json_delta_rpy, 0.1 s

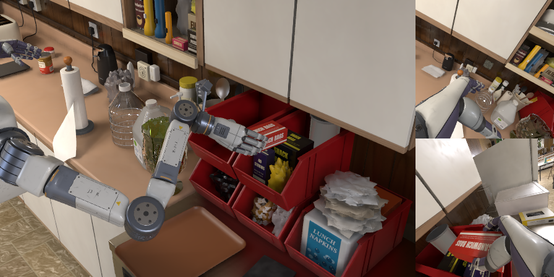R 672 -458 397, 85 -7 -52, -5 -100 5, 65, tips 15 7 125, 21 87 125, 4 87 125, -13 86 122, -27 85 109. L 388 412 466, 50 -73 -46, -83 -56 0, 96, tips 15 12 123, 21 -106 124, 4 -106 125, -13 -107 122, -28 -104 102. Camera -243 -1304 1152, 56 64 -52, 75 -66 -2

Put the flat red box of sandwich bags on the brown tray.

{"right": {"position": {"x": -21.5, "y": 6.0, "z": -5.2}, "rotation": {"roll": -0.3, "pitch": -0.3, "yaw": 0.8}, "grip": 0.52}, "left": {"position": {"x": -0.1, "y": 0.0, "z": 0.0}}}
